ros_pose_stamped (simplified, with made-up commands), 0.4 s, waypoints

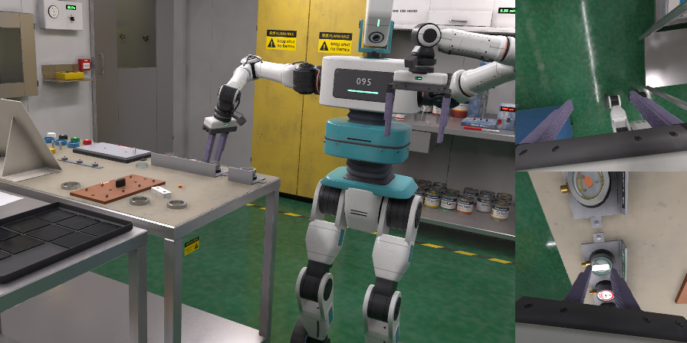R 193 -538 55, -8 -29 -96, 96 -28 1, 42. L 382 219 272, 0 0 -100, 0 -100 0, 128. Base. Camera 1797 489 512, -86 -45 -25, -47 88 5
right_pose: {position: {x: 0.1933, y: -0.5379, z: 0.0554}, orientation: {x: 0.790, y: 0.594, z: -0.118, w: 0.093}}
right_gripper: {position: 0.0424}
left_pose: {position: {x: 0.3820, y: 0.2187, z: 0.2716}, orientation: {x: 1.000, y: 0.000, z: 0.000, w: 0.000}}
left_gripper: {position: 0.1280}
base: {forward: 0.0000, left: 0.0000, turn_left: 0.000}

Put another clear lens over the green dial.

right_pose: {position: {x: 0.1933, y: -0.5378, z: 0.0542}, orientation: {x: 0.790, y: 0.594, z: -0.118, w: 0.093}}
right_gripper: {position: 0.0524}
base: {forward: -0.0005, left: 0.0000, turn_left: 0.000}
